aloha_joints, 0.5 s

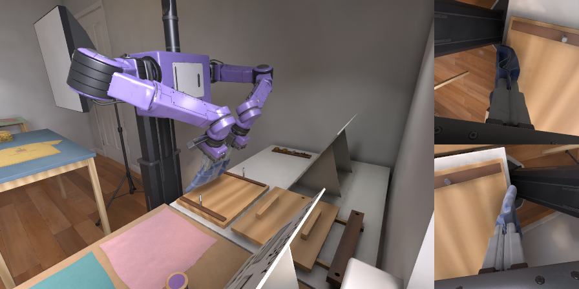R joints 94 56 60 121 -50 -83 0, 310 -169 920, -43 17 -89, -88 14 45, 4. L joints 87 9 70 91 -40 -87 3, 327 -53 920, -46 -3 -89, 88 -13 -45, 3. Torso joints 832. Base. Camera 721 -742 1239, -50 80 -32, 85 52 -3
[1.518, 0.151, 1.226, 1.595, -0.693, -1.517, 0.047, 0.04, 1.638, 0.981, 1.052, 2.115, -0.864, -1.441, -0.005, 0.04, 0.832, 0.000, 0.000, 0.000]

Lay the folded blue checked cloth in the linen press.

[1.436, 0.091, 1.197, 1.426, -0.943, -1.406, -0.050, 0.00, 1.546, 0.908, 1.054, 1.963, -1.123, -1.284, -0.081, 0.00, 0.829, 0.000, 0.000, 0.000]
